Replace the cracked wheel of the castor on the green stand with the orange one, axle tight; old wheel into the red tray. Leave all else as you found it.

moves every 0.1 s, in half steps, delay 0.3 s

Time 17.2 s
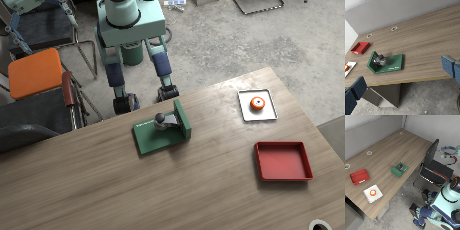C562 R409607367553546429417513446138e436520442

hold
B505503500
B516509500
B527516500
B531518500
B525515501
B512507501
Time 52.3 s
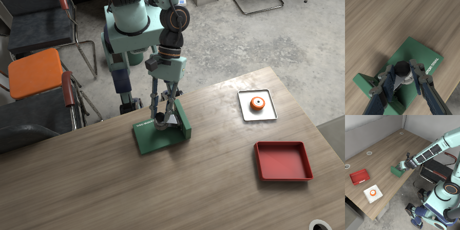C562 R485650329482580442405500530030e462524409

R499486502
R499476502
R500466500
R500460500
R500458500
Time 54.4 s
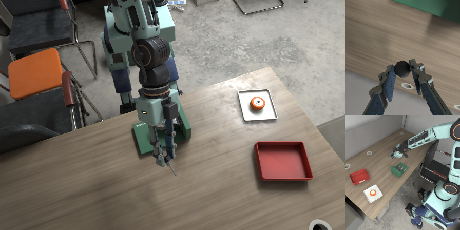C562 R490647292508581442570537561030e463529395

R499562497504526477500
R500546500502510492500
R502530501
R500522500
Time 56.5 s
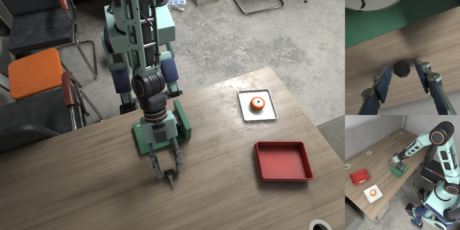C562 R490668289515579441597500525049e475541381

R492464519507480508500
R491466520508476511500
R494470524509472512500
R489476524509468512500e396500503
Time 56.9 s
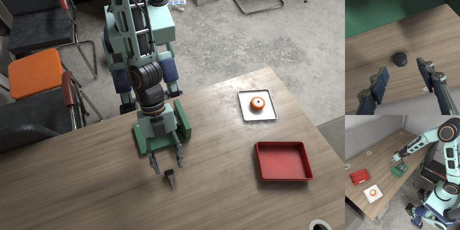C562 R489659292517581444594503533068e463535385

R491484525510464510500e410506501
R494488528512462511500e425510500
R494486528512460511500e434512500
R491488538515446510500e417522498
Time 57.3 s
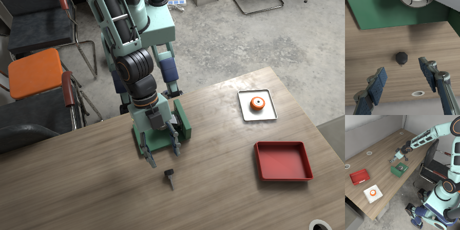C562 R488654296520586453586508551067e447533386

R483486552517428511500e396536494
R478484561516416509500
R480486566515408501500
R481490565514408496500
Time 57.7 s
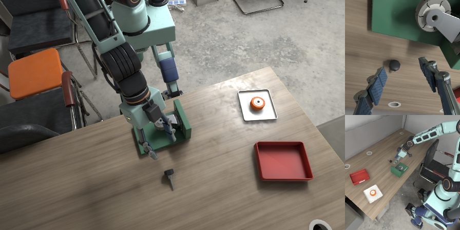C562 R485650306527592472554509583067e425538387

R481494560512414491500
R484496550508430489500
R488500539506450489500
R494502524504470493500
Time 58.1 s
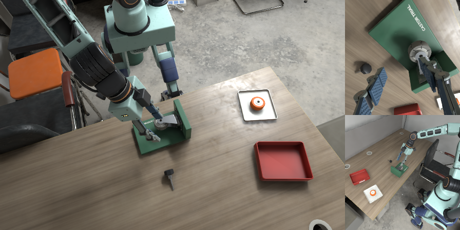C562 R480647319536593501491502600067e405551384

R500502509504488497500
hold
hold
hold
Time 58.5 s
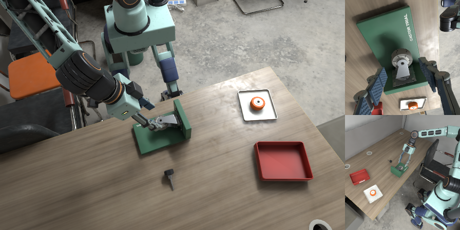C562 R478646325539591513466501594067e400557382

R506522501
R514542503
R516548504e499522481
R514540503
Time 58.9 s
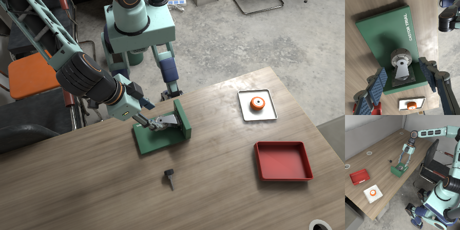C562 R479647325539591514467500594067e400557382

R510532503
R508524502
hold
hold
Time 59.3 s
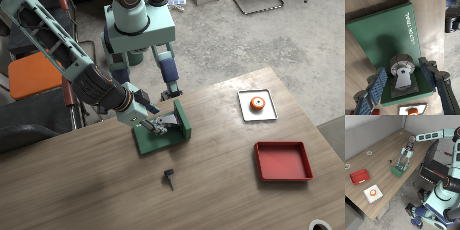C562 R482656325539591514466500594067e400561378

R500500500
R500500500500500500470
hold
hold
hold
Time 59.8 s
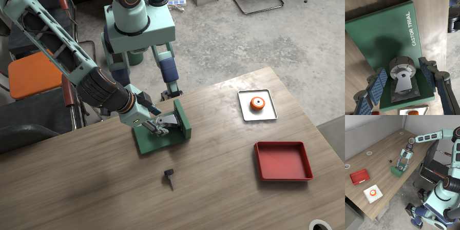C562 R482659326539591514467500594067e400562377

hold
hold
hold
hold
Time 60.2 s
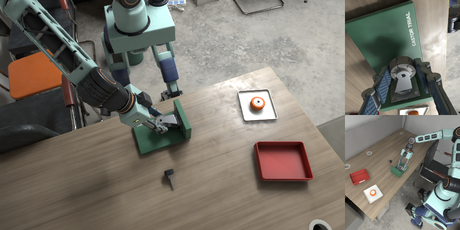C562 R482659326539591514466500594049e400562377

R489500496
R477500492
R469500490
R466498488
R457486483500502500500
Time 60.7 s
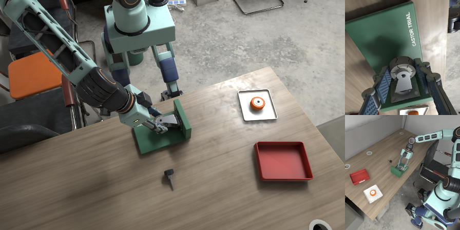C562 R482659325539591514466500594048e400562377

R459470480499506502500
R489440483500516504500
R529420484501526507500
R571434482501530507500
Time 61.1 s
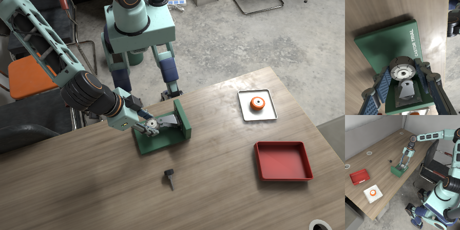C562 R474658322539591514467500594049e397563379

R599466477500530504500e566464479
R615488474500530504500e573476467
R615496474498530504500
R615498474496530503500
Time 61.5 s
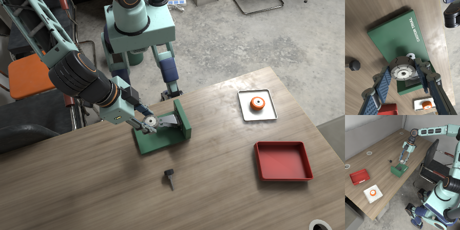C562 R481643318537593506486499599048e408552380

R613500473497530501500
R613500473497530501500
R615500474497530501500
R615498474496530500500
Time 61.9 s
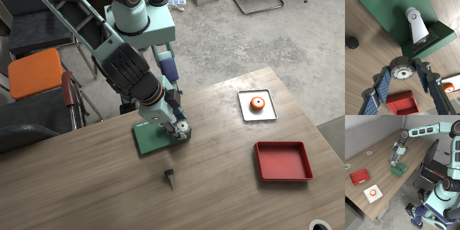C562 R504642313535594499506499600048e422549375

R616498472496530500500
R614500471496528498500e593516480
R613502473496528498500e592522482
R613502473495530497500e596524486
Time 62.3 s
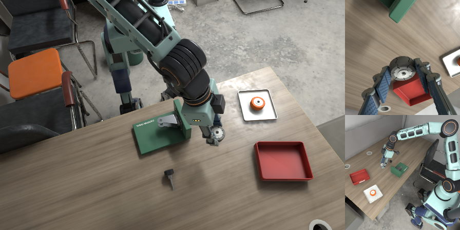C562 R528642308533594491528500596048e442548369

R615500474495530497500
R615506474496530495500
R607518474496530495500
R587542479494530494500
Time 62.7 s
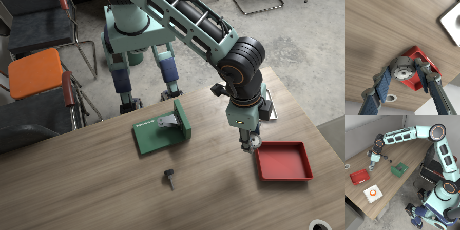C562 R553642302531594483548501588048e464552365

R561562483494528494500
R534560487494520494500
R517546493497512496500
R504526497
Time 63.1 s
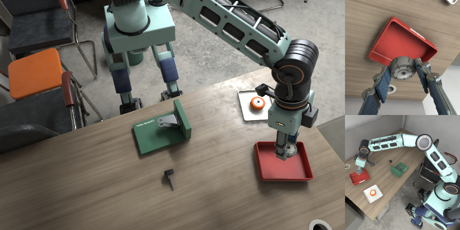C562 R576646298528592474566500575048e485562364

R499510497498502499500
hold
hold
R490520497
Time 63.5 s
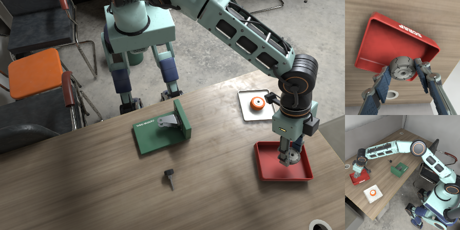C562 R581656296528591470574500567048e492567365

R485538494
R488546493
R495540497
R498528499
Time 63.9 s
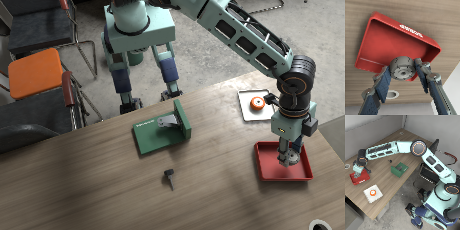C562 R580658296528591469574500567048e492567365

R500520500
R500514500
R500512500
R499510502
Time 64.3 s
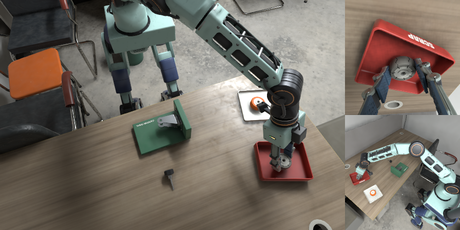C562 R579667295528591469574500567048e492570363

hold
hold
R499506502
R499502502502500501512
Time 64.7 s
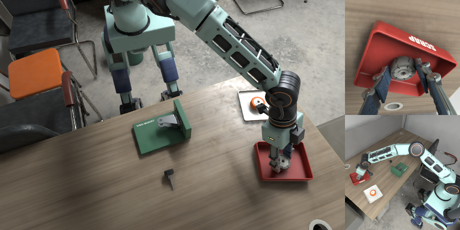C562 R579668295529590468574500567048e492570363

R499500502
R500500500
hold
R500494500
R500470500e491492500
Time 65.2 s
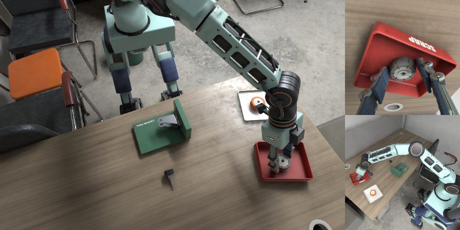C562 R579668295528591469574500567061e492570363

R500444504502500501511
R496430520502498501500
R492432544501496503500
R488450573501494503500
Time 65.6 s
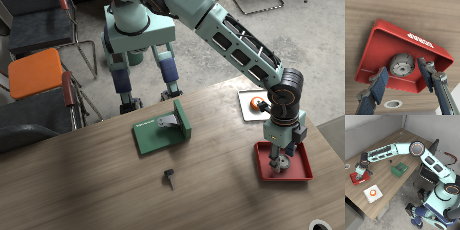C562 R579662295528591469574500567062e490568363

R486470597503490504500
R481488610504490505500
R481500615505490503500
R481510615505488503500e479454539
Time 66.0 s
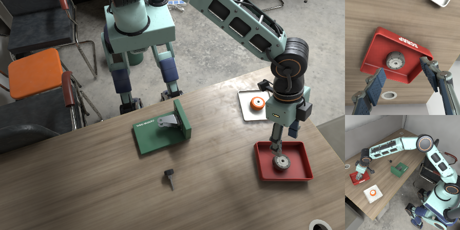C562 R576650310528592471571501571072e485554371

R482516613504488505500e484462537
R482520604504490505500e492468536
R485520594504490502500e496474532
R488516571504492502500
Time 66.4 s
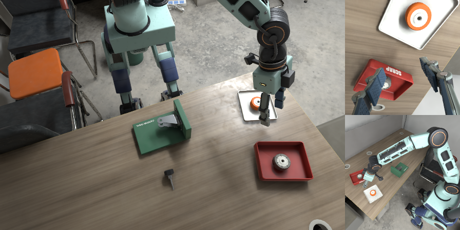C562 R572652335528593475565501576072e481543381

R492512548
R496508523
R499502506502498501500
R500500500
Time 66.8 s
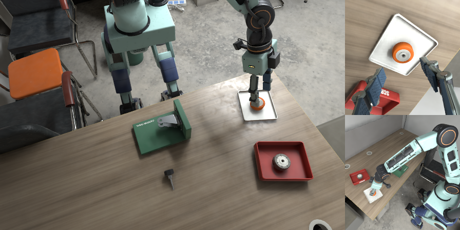C562 R569655350528593478561501580072e481539386

hold
R503504499
R503522495
R504540493
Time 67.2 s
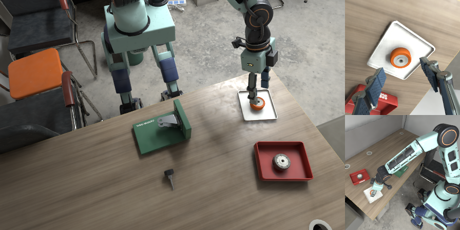C562 R568655352528594479560500580072e481538387

R507546492
R507540492
R504532493
R503522495
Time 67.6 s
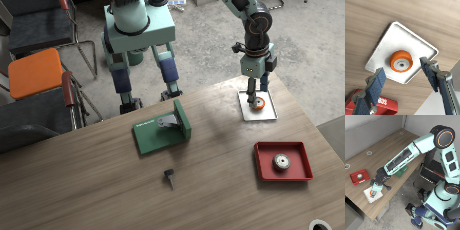C562 R569661351528594479560500580072e483540385

R501512498
hold
hold
R500500500500500500466
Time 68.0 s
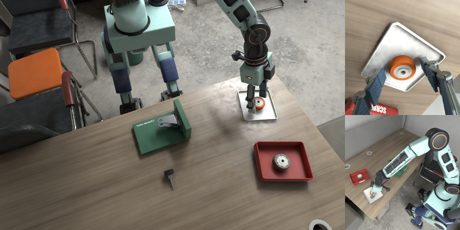C562 R570668350528594479560500580072e487544383

hold
hold
hold
hold
hold
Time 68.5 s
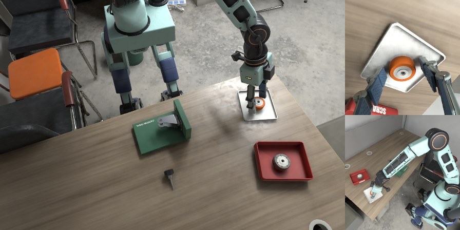C562 R570668350528594479560500580058e487544383

hold
hold
R498472499
R498442499
